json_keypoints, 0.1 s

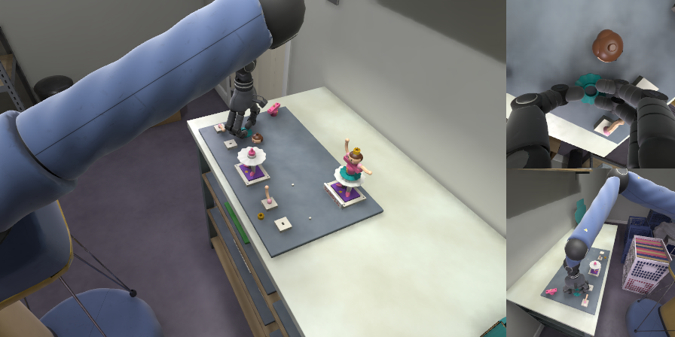R 787 79 20, 0 0 -100, -94 -34 0, 16, tips 0 -21 159, 15 17 160, -15 17 160. Camera 252 -729 764, 42 59 -69, 82 -57 1
{"arm": {"points": [787.0, 79.3, 140.2, 803.4, 85.4, 20.1, 769.7, 73.1, 20.2], "thumb": [0.0, -21.2, 158.9], "index": [15.2, 16.9, 160.1], "middle": [-15.2, 17.4, 160.3]}}

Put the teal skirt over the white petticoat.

{"arm": {"points": [786.3, 77.5, 152.7, 795.7, 80.9, 32.7, 775.9, 73.7, 32.8], "thumb": [0.0, -15.6, 156.5], "index": [15.2, 13.7, 158.3], "middle": [-15.2, 12.3, 158.2]}}
